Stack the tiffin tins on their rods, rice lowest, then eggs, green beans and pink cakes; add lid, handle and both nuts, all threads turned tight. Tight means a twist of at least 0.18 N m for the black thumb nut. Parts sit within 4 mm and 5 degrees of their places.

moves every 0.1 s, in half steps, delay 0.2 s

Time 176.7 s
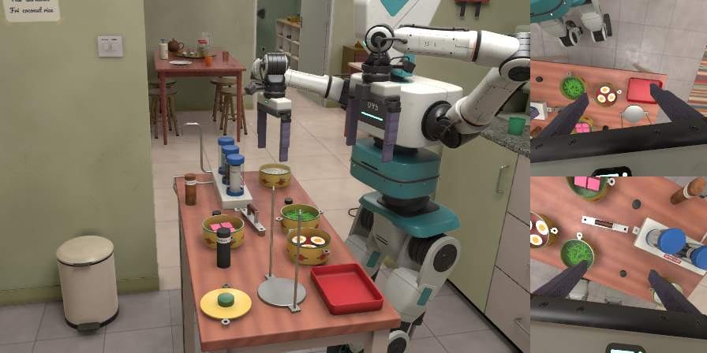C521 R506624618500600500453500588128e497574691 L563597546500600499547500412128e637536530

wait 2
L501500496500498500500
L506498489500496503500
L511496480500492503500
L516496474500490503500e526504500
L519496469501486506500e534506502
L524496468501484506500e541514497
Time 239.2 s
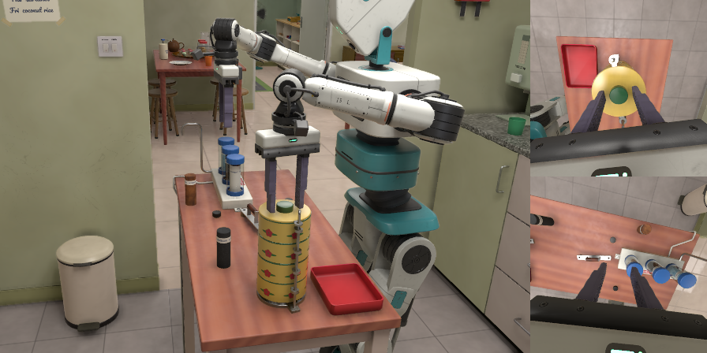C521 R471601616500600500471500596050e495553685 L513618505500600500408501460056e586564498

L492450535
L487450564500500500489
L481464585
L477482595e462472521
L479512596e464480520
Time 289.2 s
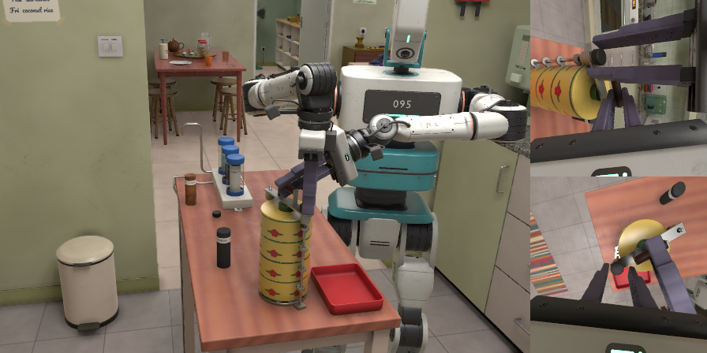C521 R525612494500600500514500599040e497568559 L510607506416542465463410479015e640575541

R500480500e504484501
R496458502500498500500e507466503
R478442511500492500500e499454514
R457436519500486500510e486452524
R432456530500476500500e461462538
R415486539501468498500e441482550
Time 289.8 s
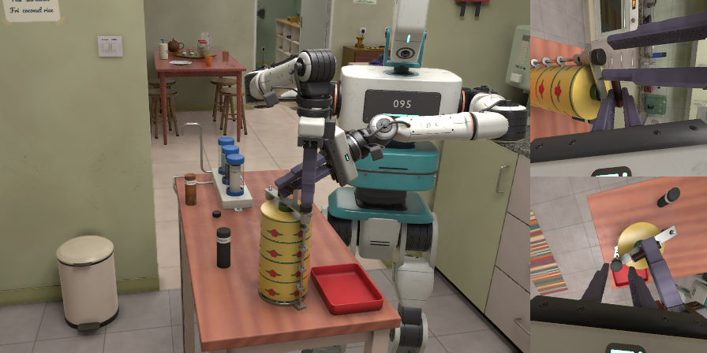C521 R523604494500600500511500599040e498562561 L510607506416542465463410479015e640575541

R408508547501466498500e432504553
R411520549500466500500e430518554
R417532552500464500500e434526557
R423540554500464500500
R429546559502466501500
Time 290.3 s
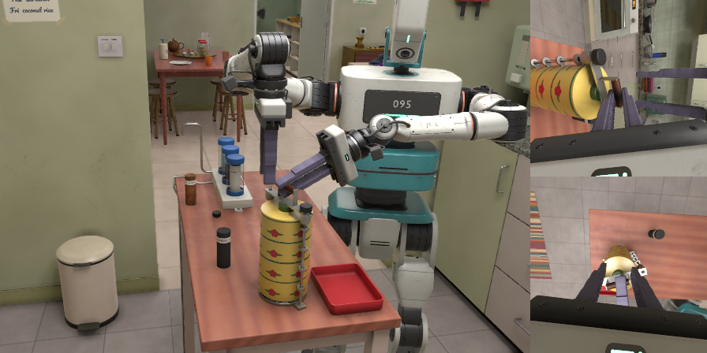C521 R501600505501600500483500598050e482558574 L510607506416542465463410479015e640575541

R437548565502466501500
R445548571500466500500
R451548576500466500500
R457548579500466500500
R459550580503464500500
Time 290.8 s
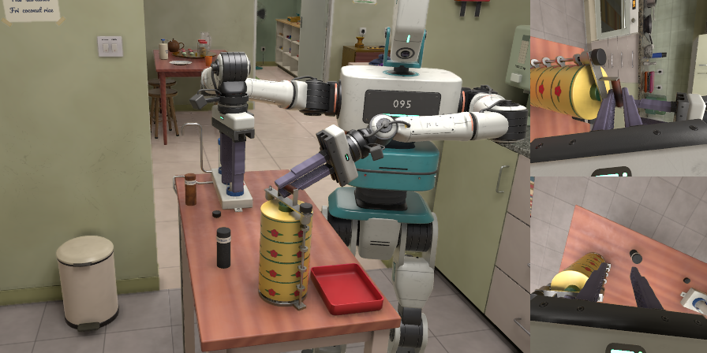C521 R482613523500600499451501587050e466568593 L510607506416543465463410479015e640575541

R459550580503464500500
R459550580500466500500
R462550582500466500500
R465548582503466500500
R471548584503464500500
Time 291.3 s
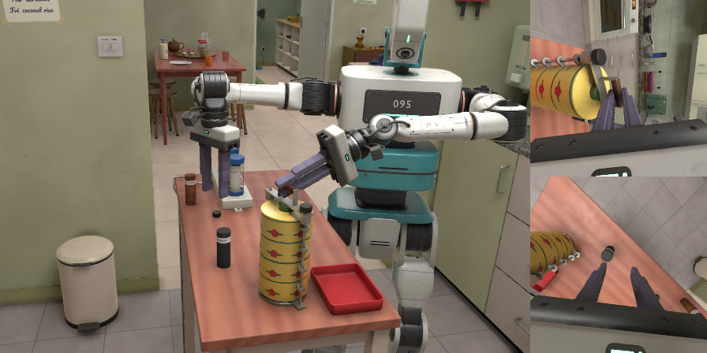C521 R470627545500600499424501565050e458578617 L510607506416543465463410479015e640575541

R480548589500464500500
R488546591500466500500e517524596
R496544592500466500500e524524591
R504544591500464500500e531520592
R510542593502464501500e538516590
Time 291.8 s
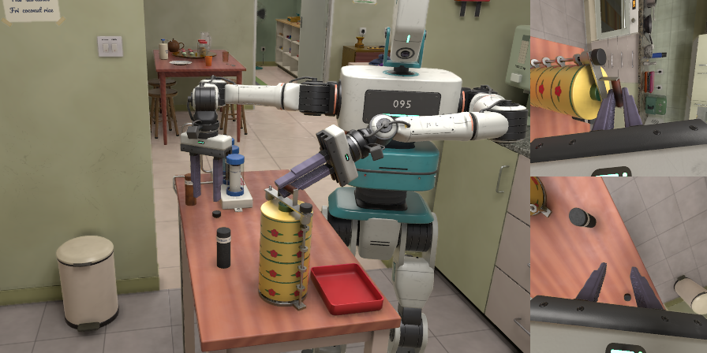C521 R463641569501600500407501536050e460584644 L510607506416542465463410479015e640575541

R509542594503466500500e547518592
R508542592501466498500e553512587
R509542587500468500500e560510585
R508538579500472500500
R507538552501480498500
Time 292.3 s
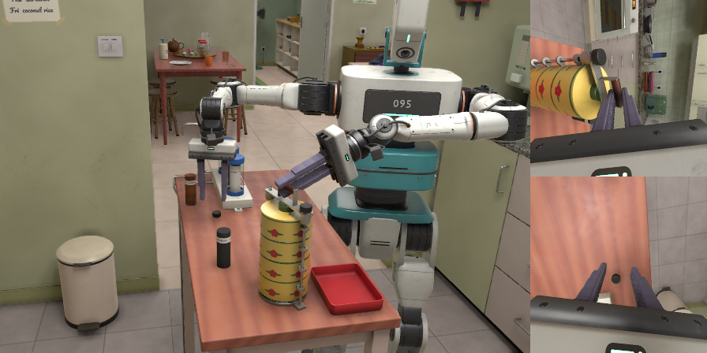C521 R465653595501600500400501503050e472589670 L510607506416542465463410479015e640575541

R503536525
R501520508500498500500
R500506503
hold
hold
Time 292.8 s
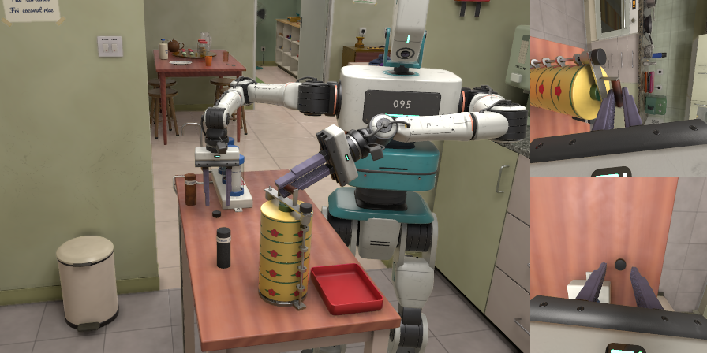C521 R466662607501600500401501488050e481590681 L510607506416542465463410479015e640575541

R497506497502500501500
R494514495
R495524496e495508493
R497532500
R499532502
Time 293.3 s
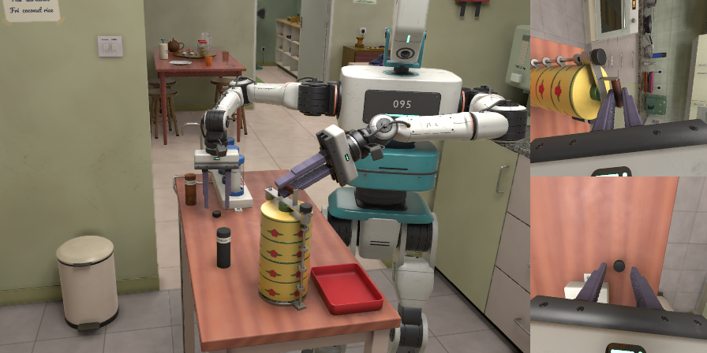C521 R465664607500600500401500488050e480589680 L510607506416543465463410479015e640575541

R500526500
R501514498
R500504500
hold
R500500500500500500469
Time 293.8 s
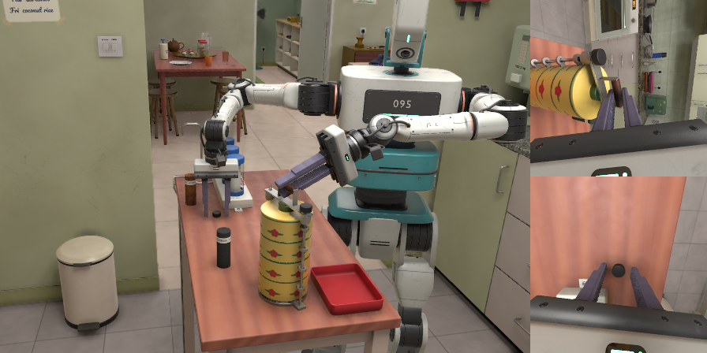C521 R465671607500600500401500488050e479590679 L510607506417543465463410479015e640575541

hold
hold
hold
hold
hold
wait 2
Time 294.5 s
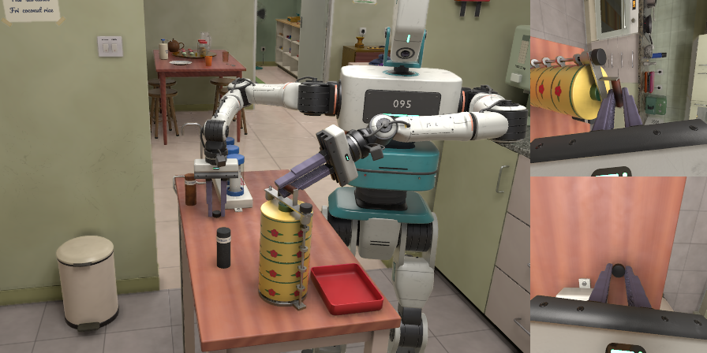C521 R465671607500600500401500488026e479590679 L510607506417543465463410479015e640575541

hold
R500500500500500500493
R500500500500500500504
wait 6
R503480497500498500500
R505458491500494500500e497496497
R511446473502486501500e484502485
R522440454500476500500
R528438440500468500500
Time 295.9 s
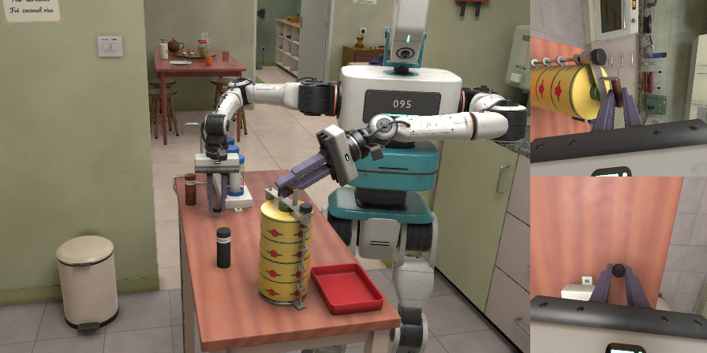C521 R466665605500600500401500485025e479590679 L510607506417543465463410479015e640575541

R531440435500466500500
R533442434500466500500
R531444433501464498500e455494422
R531444433501464498500e458494418
R531442433498466499500
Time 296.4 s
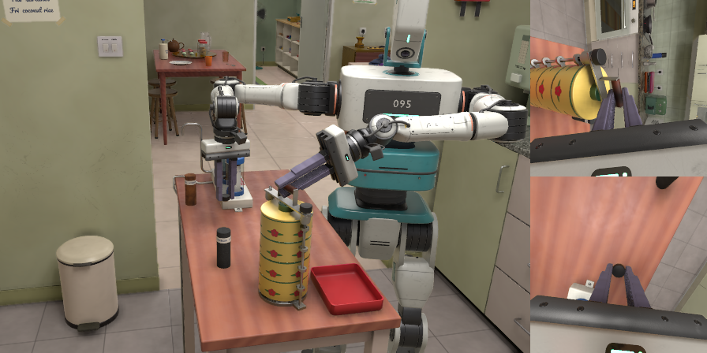C521 R474648588499600501411500455025e468588664 L510607506417543465463410479015e640575541

R531442433498466499500
R531444433500464500500
R531444433500464500500
R531442433500466500500
R531442433500466500500
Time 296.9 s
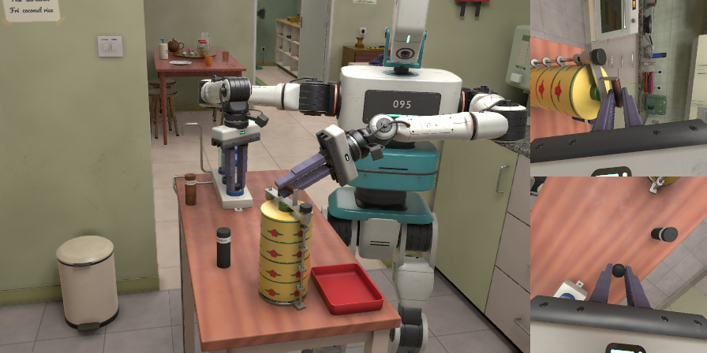C521 R483632569500600501431500427025e459583640 L510607506417543465463410479015e640575541

R531444433498464499500
R530444434498464499500
R530442434499466502500e515466417
R533444434499466502500e521462419
R531446435500466500500e525462428
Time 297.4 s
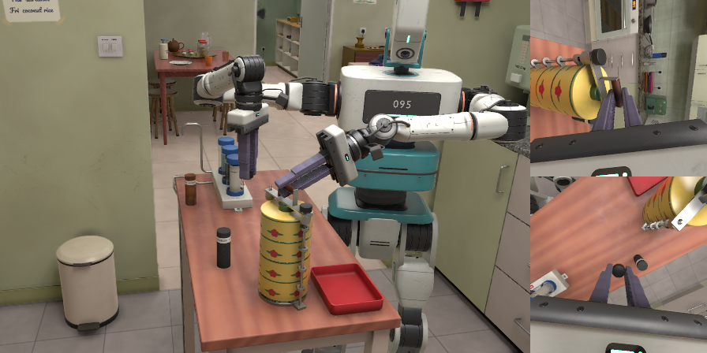C521 R492616550500600501460501408025e459576614 L510607506417543465463410479015e640575541

R525452443498472499500e525468440
R520462457497478500500e523466459
R512480476499486502500e512476482
hold
R500500500
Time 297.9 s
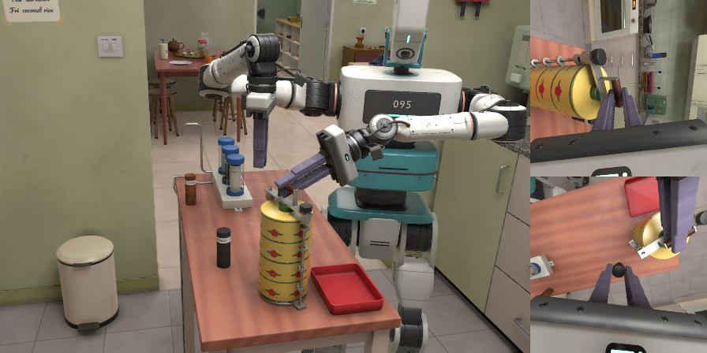C521 R499603535500600501486501401025e465566596 L510607506417543465463410479015e640575541

hold
R503500497
R509500479e508490491
R517498460498500499500e519478474
R523500446e526480462
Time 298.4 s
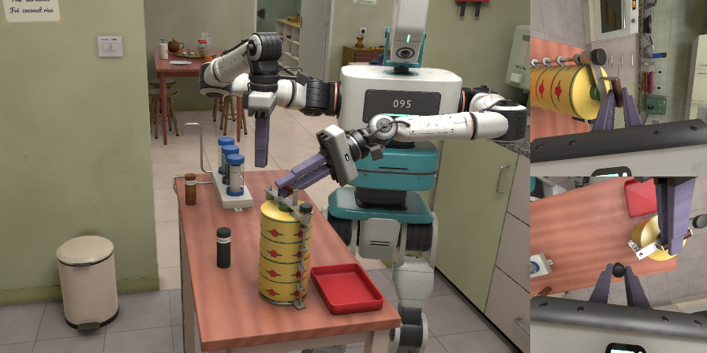C521 R499603534499600501486500401025e466565595 L510607506417543465463410479015e640574541

R522504444e528488456
R516516461e517498473
R507526482
R502528494
R500526500
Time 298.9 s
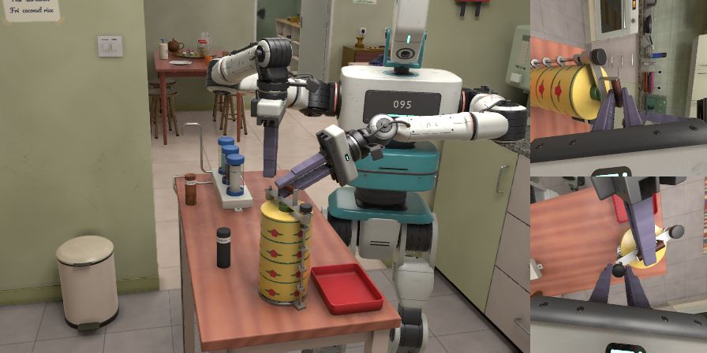C521 R505605522500600500486500401025e472561586 L510607506417543465463410479015e640575541

R502522501
R499518502
R500510500
hold
R500500500500500500500
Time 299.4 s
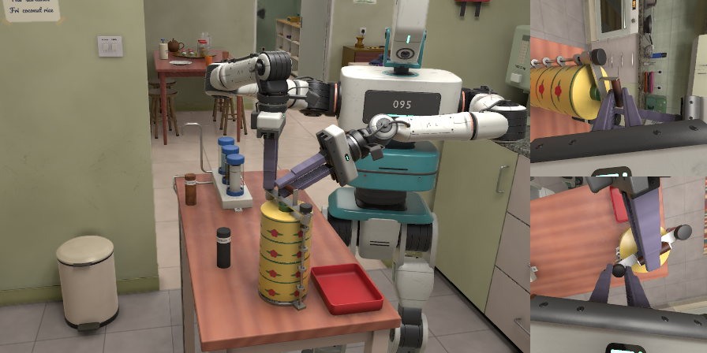C521 R505611522500600500486500401026e471563586 L510607506417543465463410479015e640575541

hold
R500498500500508500500
R500500500500540500500
R502502501500574500500
R500504503500590500500
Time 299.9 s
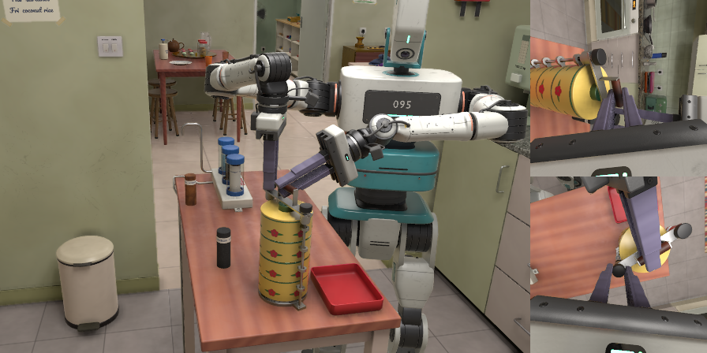C521 R505611522500600500480500402025e471564586 L510607506417543465463410478015e640575541

R500504503500592500500
R502504501500594500500
R502504501500594500500
R503504503500592500500
R503504503500592500500
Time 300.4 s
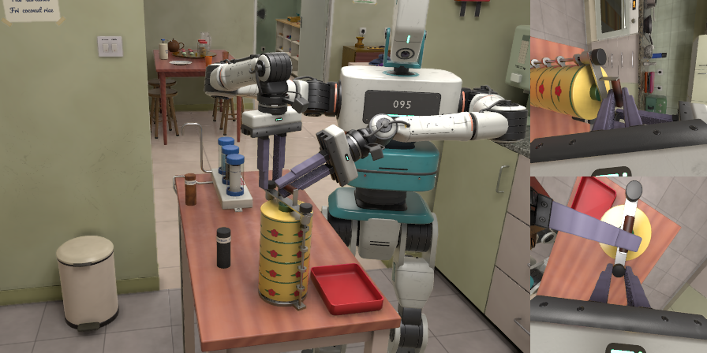C521 R505611522500600500417500444025e471564586 L510607506417543465463410478015e640575541

R503504503501594498500
R503502503501594498500
R504502501501592498500
R504504501501592498500
R504504501500594497500
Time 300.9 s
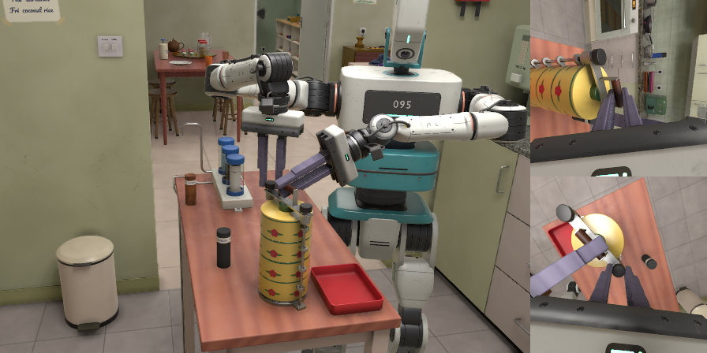C521 R505611522500600500408500538025e471564586 L510607506416543465463410479015e640575541

R503504500500594497500
R503502500501592498500
R503504500500592497500
R504504498498594499500
R504504498500594500500
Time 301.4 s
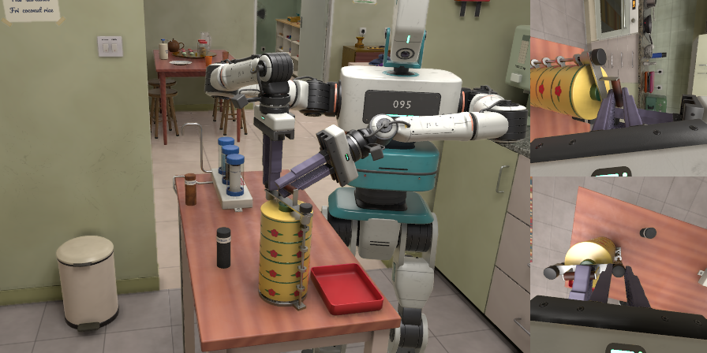C521 R505611522500600500472500596025e471564586 L510607506416542465463410479015e640575541

R503502497500592497500
R501502498500592497500
R501504498500578500500
R501504498500542500500
hold
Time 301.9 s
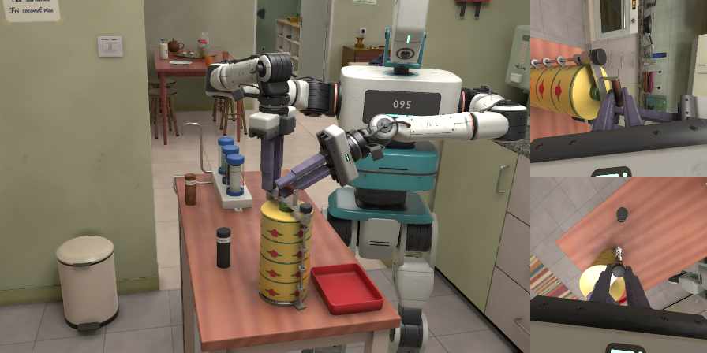C521 R505612522500600500556500583025e471564586 L510607506416542465463410479015e640575541

hold
R500500500500500500510
hold
hold
hold
R500500500500496500500
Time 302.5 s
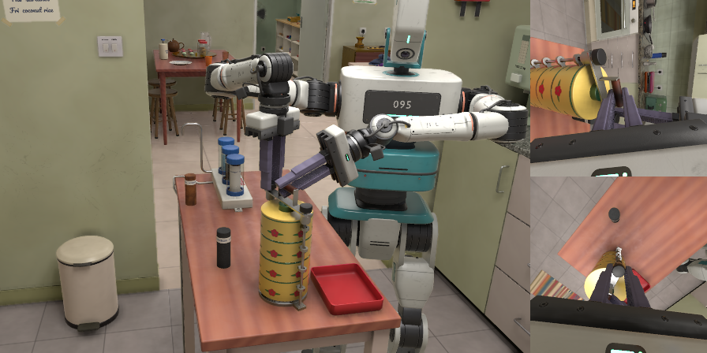C521 R505612522500600500566500575026e471564586 L510607506417543465463410479015e640575541

R500502500500464500500
R500502500500422500500
R500502500500402500500
R500500500500398500500e499502502
R500500500500396500500
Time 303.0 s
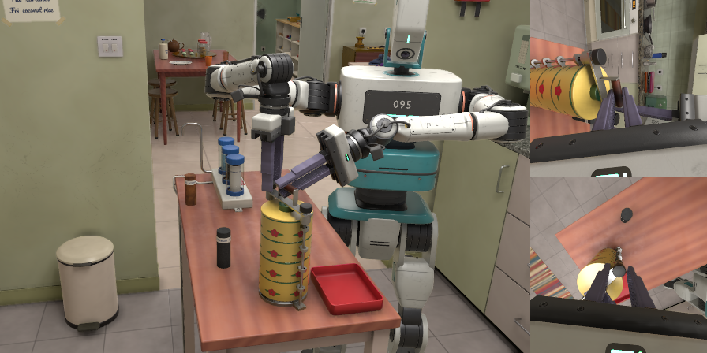C521 R506612521500600500531500595035e471564585 L510607506417543465463410479015e640575541

R500500500500396500500
R499500502500396500500
R499500502500396500500e499502502
R502500501500398500500
R502500501500398500500
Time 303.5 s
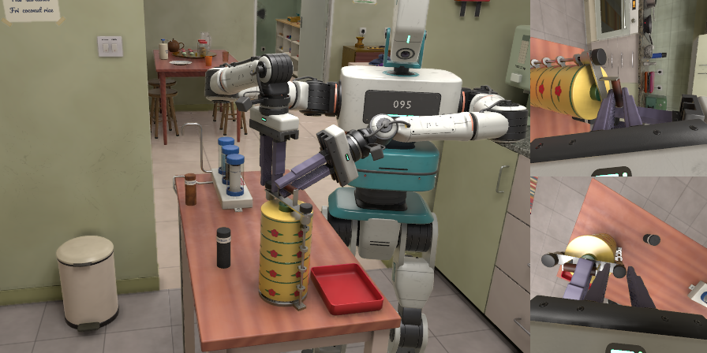C521 R505612521500600500438500578035e471566585 L510607506417543465463410479015e640575541

R500500500500396500500
R499500502500396500500e500502500
R499498502499396502500
R500498500499398502500
R500500500500398500500
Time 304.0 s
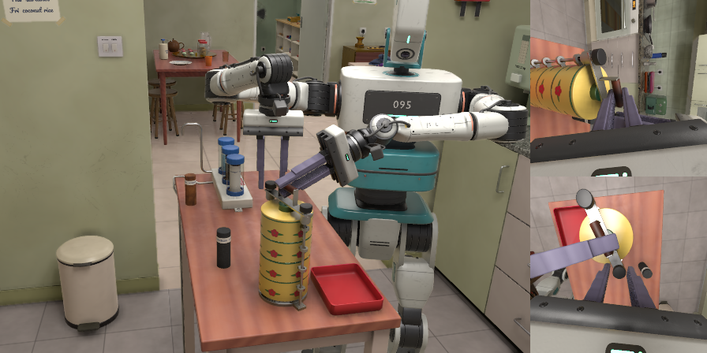C521 R505612522500600500400500490035e471567585 L510607506417543465463410479015e640575541

R500500500500396500500e500500500
R499500502500396500500
R499500502500396500500
R499500502500398500500
R500500500497398500500e499500502
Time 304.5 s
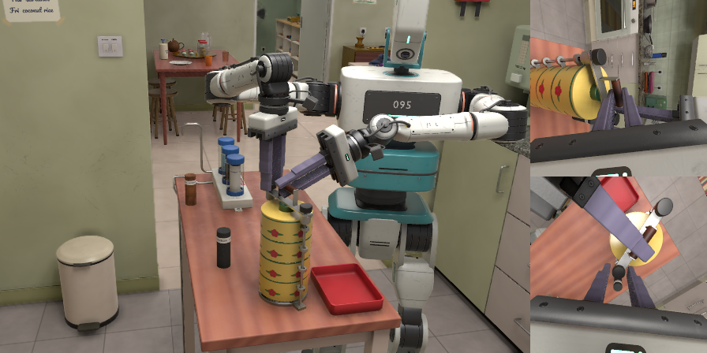C521 R506612522500600500445500416035e471568584 L510607506417543465463410479015e640575541

R500500500497396500500
R500500500500396500500
R500500500500396500500
R500500500500398500500e500500500
R499500502499398502500e498492506
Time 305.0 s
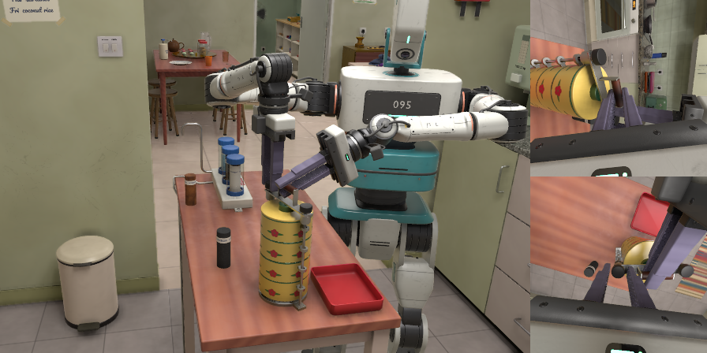C521 R506612522501600500549500413035e471570584 L510607506417543465463410479015e640575541

R499498502499396502500e500486503
R499498502500396500500
R500500500500398500485
R500502500500424500500
R500500500500456500500e499496504
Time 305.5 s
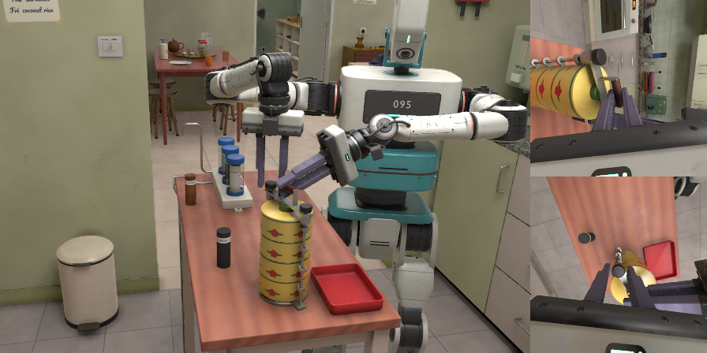C521 R505612522500600500600500493035e471568584 L510607506417543465463410479015e640575541

R500498500500488500500
R502498501500516500500
R502498501498552499500
R502500501498584499494
R502500501500600500500
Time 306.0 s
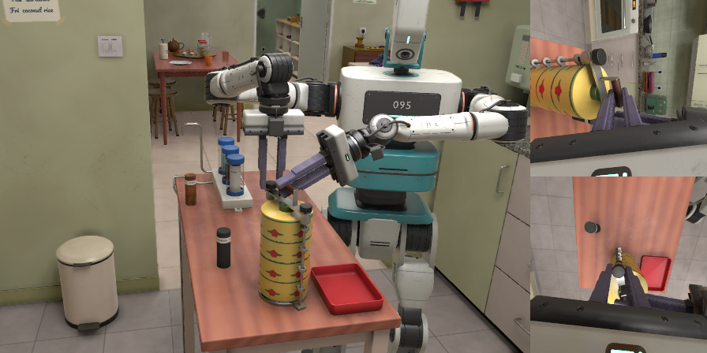C521 R505612522500600500599500511026e471568584 L510607506417543465463410479015e640575541

R502500501501604498500e500490503
R502500501501604498500
R502500501501602498500
R502500501501602498500
R502500501501604498500
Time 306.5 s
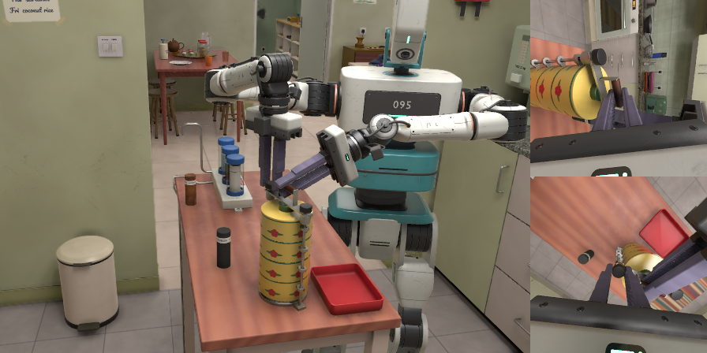C521 R505612522500600500566500425026e471567585 L510607506417543465463410479015e640575541

R503500500500604497500e499490504
R503500500498602499500
R503500500500602500500
R503500500500604500500
R501500498498604499500
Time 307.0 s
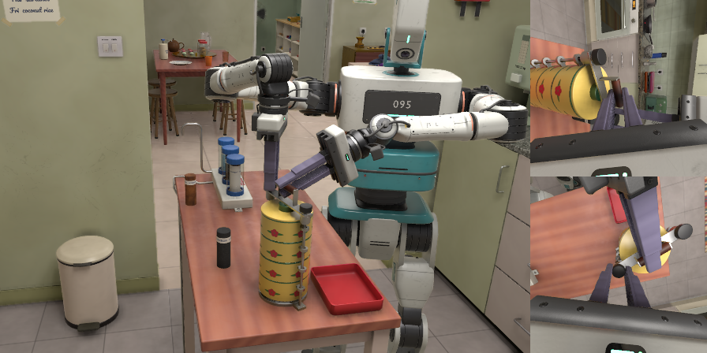C521 R505612522500600500474500404026e471566585 L510607506417543465463410479015e640575541

R501500498498602499500e499494504
R501500498500602500500
R501500498500604500500
R501500498498604499500
R501500498498604499500e499492504
